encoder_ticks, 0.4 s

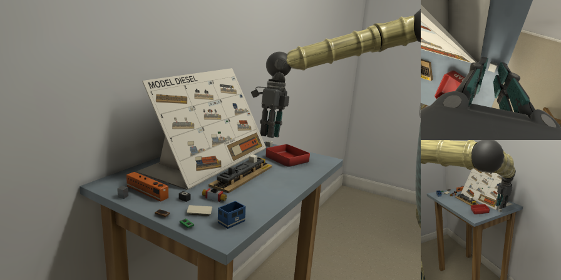R joints 129 84 35 109 -84 -69 -145, 587 -560 54, 2 15 -99, -25 -96 -15, 25. Torso joints 672. Camera 268 616 395, 40 -86 -30, -90 -43 1
3520,3009,2442,3288,1091,1262,401,25,672

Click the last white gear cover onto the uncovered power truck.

3516,3010,2438,3287,1087,1273,400,25,672
